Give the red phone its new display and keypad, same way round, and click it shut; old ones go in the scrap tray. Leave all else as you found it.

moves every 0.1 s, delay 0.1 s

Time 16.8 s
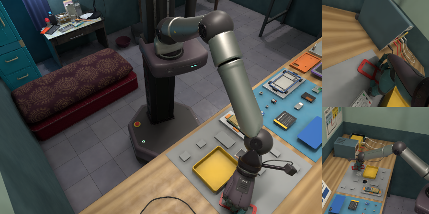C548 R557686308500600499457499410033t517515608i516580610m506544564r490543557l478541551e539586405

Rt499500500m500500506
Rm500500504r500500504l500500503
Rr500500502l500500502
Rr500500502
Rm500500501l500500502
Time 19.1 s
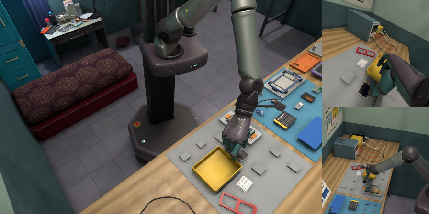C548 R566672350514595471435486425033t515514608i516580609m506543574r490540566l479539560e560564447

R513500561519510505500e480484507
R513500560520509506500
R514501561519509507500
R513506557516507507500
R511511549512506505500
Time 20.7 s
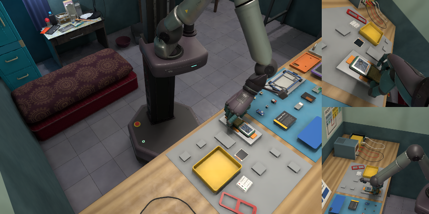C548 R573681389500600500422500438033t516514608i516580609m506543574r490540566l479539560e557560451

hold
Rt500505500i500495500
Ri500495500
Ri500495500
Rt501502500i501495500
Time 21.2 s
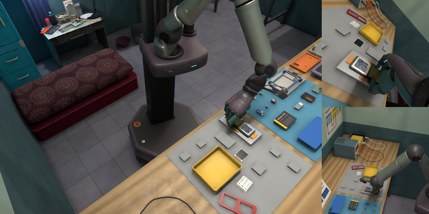C548 R573681389500600500422500438022t516521607i517572608m506543574r490540566l479539560e557560451

Ri501495500
Rt501502499i501495500
Rt500500499i500499499
Rt500503498i500497498m500500498r500500498l500500499
Rt500506499i501495498m500500497r500500497l500500498
Rt500506499i501494498m500500497l500500497
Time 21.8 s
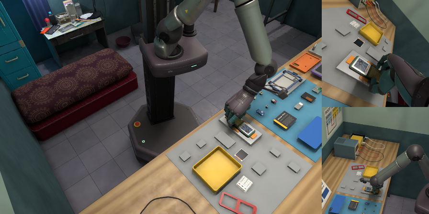C548 R573681389500600500422500438018t517523606i517568607m506543573r490540565l479539559e557560451

Ri501492498m500500497r500500497
Rt500506498i501492497m500500497r500501498l500501498
Rt500507498i501491497r500501498
hold
Rt501508497i502490496m500500498r500501498l501500498
Rt501509497i502489496
hold
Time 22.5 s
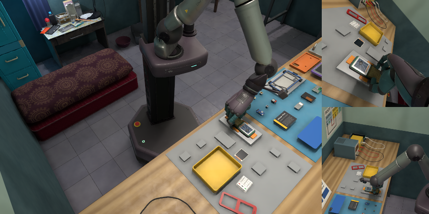C548 R573680389500600500422500438017t517523607i517568608m506543567r490541560l479540554e557560451

Rt500511496i502488495m500501499r500500499l500501499
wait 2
R499498500t500513495i502487494m500500498r500501498l500500499e502499503
R499495500e500498504
R499490500t501514495i503485493
R497485499499500499500
R493480493497500498500t501515494i503484492m500501499r500501499l500501499
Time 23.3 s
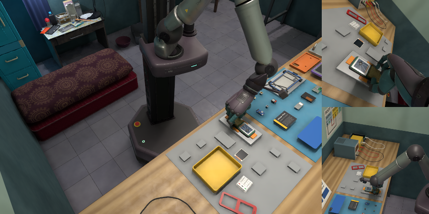C548 R573679388500600500422500438018t517523607i518568608m506544565r490542558l478541553e556559452

R488478486495500496500
R481481477490500494500t501516493m500501499
R475486470484500491500
R470492465480500490500e500497510
R468496461479500491500e509503509
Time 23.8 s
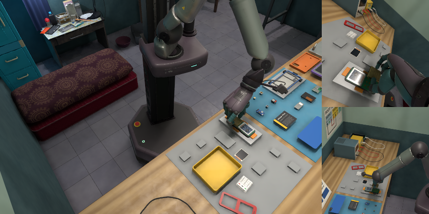C548 R567672380507599488422498438018t517523607i518568608m506545564r490543557l478542552e551555454

R465498455484500495500e512508498
R462499450491501499500e509511483
R462499448502501504500
R464499449511500507500
R467499452517500508500
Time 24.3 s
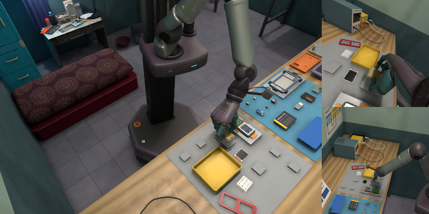C548 R554671361510596475421493439018t517523607i518568608m506545564r490543557l478542552e552558447

R469499455520500508500
R472503460518500506500
R476507465514500504500
R483513476509499502500
R490515486e501514481
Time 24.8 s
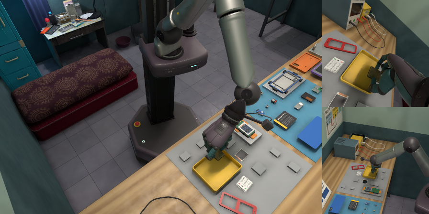C548 R544672346501600496422499438018t517523607i518568608m506545564r490543557l478542552e544562431

R495511495
R498506499500500500500
hold
hold
hold
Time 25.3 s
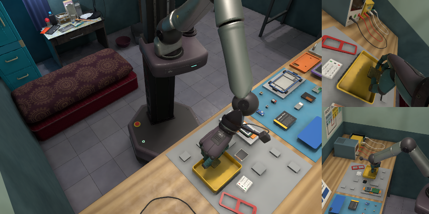C548 R542677343500600500422500437018t517523607i518568608m506545564r490543557l478542552e545565426

hold
hold
Rt502516493m500500499r499500499l500500499
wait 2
R498506500
R498513500
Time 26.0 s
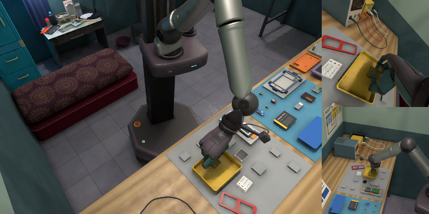C548 R542677343500600500422500437018t518523607i518568608m506545563r489543556l478542551e545566426

R498519500
R499520500
R499517501
R499513501
hold
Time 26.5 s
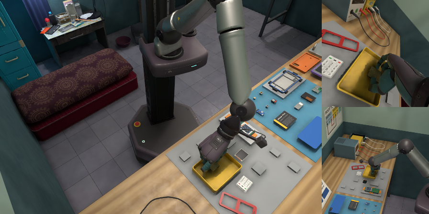C548 R541683343500600500422500437018t518523607i518568608m506545563r489543556l478542551e546569424

hold
hold
hold
Rt501512495i501487494
Rt500504499i500495499
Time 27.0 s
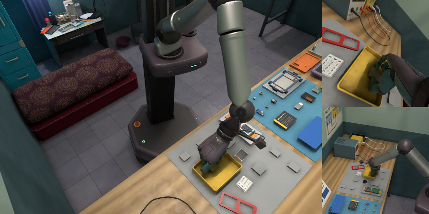C548 R541685343500600500422500437018t518523607i518568608m506545563r489543556l478542551e547570423

Rt500499500i500501500
Rt499496500i500503500
Rt499494500i500506500
Rt499495499i499508499m500499505r500498503l501498504
Rt499498499i499505499m500498507r500498506l500499503
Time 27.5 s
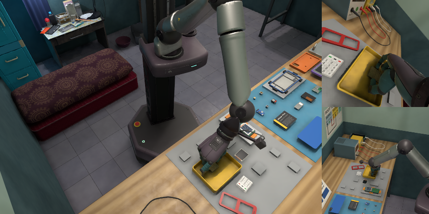C548 R541685343500600500422500437026t517518607i518573608m506545564r490542557l478541551e547570423

Rm500498507r500499504l501498506
Rt499501500m500500506r500500502
Rm500500505r500500502l500500503
Rl500500502
Rr500500502
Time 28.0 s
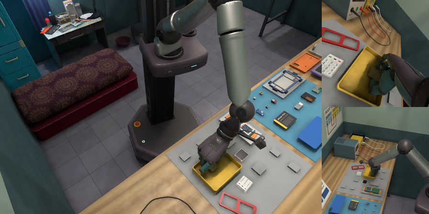C548 R541685343500600500422500437026t516518607i517575607m506544573r490541562l478540557e547570423

Rr500500502
Rr500500502l501500501
Rr500500502l501500501
R499499500t499495503i498506504
R499494500t499494504
R499487500r500499501
R500476500i500501501
R503470499498500500500
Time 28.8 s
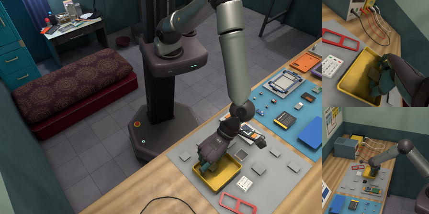C548 R541683343500600500422500437035t515513611i515581611m506543574r490540566l479539559e546568424

R512470493492499498500e502489516
R522476488487498497500e513495517
R534485481486496496500e520504511
R541492476488495496500
R542497474498495499500
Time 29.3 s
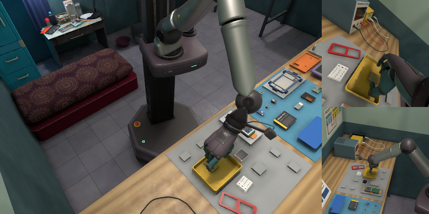C548 R549673338503599488424495436035t515512611i515581612m506543574r490540566l479539559e549567429

R541499474507496502500
R535503478512497504500
R528508482513497504500e495529467
R518512488e496524474
R510513494
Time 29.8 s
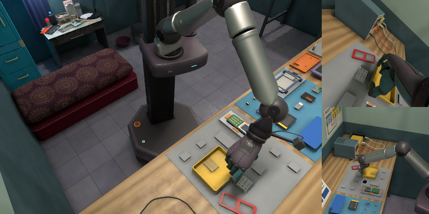C548 R564675329500600497427499432035t515512611i515581612m506543574r490540566l479539559e550576418

R503510498
hold
hold
hold
hold
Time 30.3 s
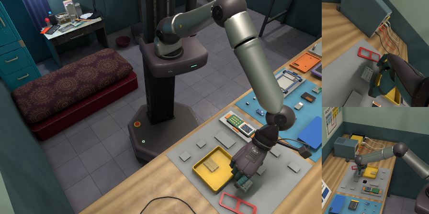C548 R565678328500600500428500431035t515512611i515581612m506543574r490540566l479539559e550578417

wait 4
R502502497
R504506495
R505512493
R505516493500501500500
R503517495
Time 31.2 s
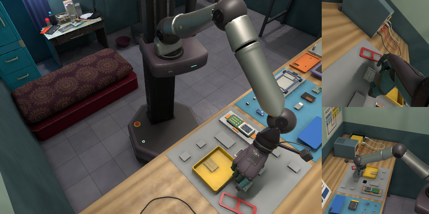C548 R567681326500600500427500431035t515512611i515581612m506543574r490540566l479539559e551582414

R501515498
R500512500
R499508500
R499505500
hold
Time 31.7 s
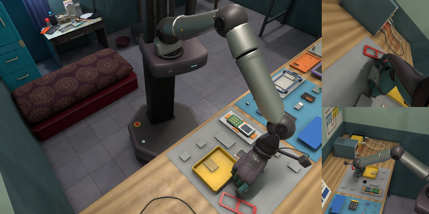C548 R568686326500600500427500432035t515512611i515581612m506543574r490540566l479539559e552585413

R499502501
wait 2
R499503501t501505496i501495496
R499504501
R499504501
Rt501504499i501497499
Rt501505500i501495500
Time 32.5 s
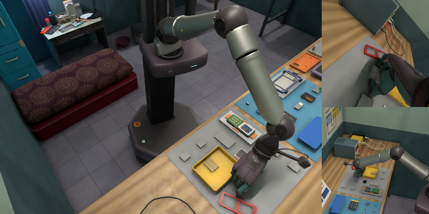C548 R568687326500600500427500432028t516517607i516576608m506543574r490540566l479539559e552586412

Rt501505500
Rt500500499i500499500
Rt500506498i500494498m500500499r500500499l500500499
Rt501512497i502488496m500500497r500500497l500500497
Rt501516496i502484494l501500497
Rm500500497r500500497
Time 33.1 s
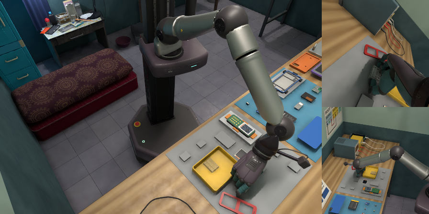C548 R568687326500600500427500432026t516519607i516575607m506543573r490540565l478539558e552586412

Rt501517495m500500497r500500497l501501498
Rm500500497l501500498
Rm500500497r500500497l500500498
Ri503483494m500500497r500501497l500500498
hold
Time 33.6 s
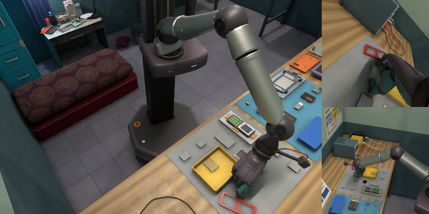C548 R568687326500600500427500432025t517519607i516575608m506544568r490540560l479540554e552586412

Rm500500497r500501497l500501498
hold
R499500501
R500495501500499500500t500516495m500501498r500501499l500501499
R501490501500497500500
R504488500500487500500
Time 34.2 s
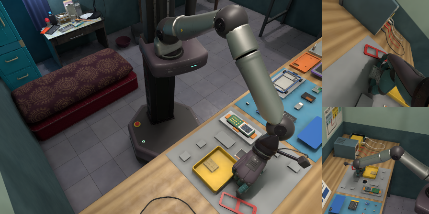C548 R568686326500600500428500431026t517519607i517575608m506544563r490542557l478541551e552585413

R506488500500477500500r500502499e492483507
R508492500500469500500e489481507
R508495500500465500500e486482505
R508497500500464500500e482484502
R507498500500463499500e478486498
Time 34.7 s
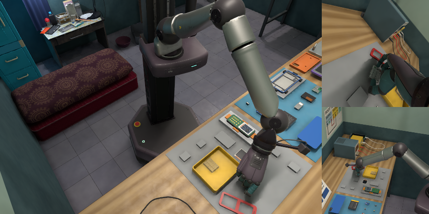C548 R571683325499600500459500409026t517519607i517575608m506545563r490543556l478542551e547578415

R508498501500463499500
R507499501500463499500
R507499501500463500500
R507499500500463500500
R507499500500463499500
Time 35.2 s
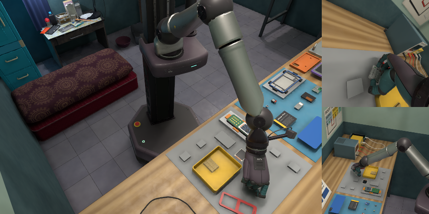C548 R574683326499600501503501400026t517519607i517575608m506545563r490543556l478542551e538575413

R507499500500463499500
R508499500500463499500
R509499499499464499500
R508501498499470499500
R507504498499478498500e454535478
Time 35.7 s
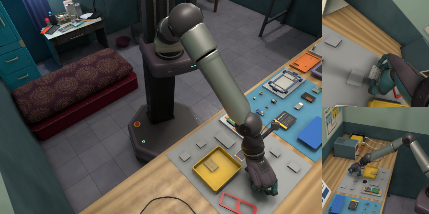C548 R578684326498600500554501416026t517519607i517575608m506545563r490543556l478542551e512582401

R504506499e469530483
R502508500500494499500
hold
R500503501
hold
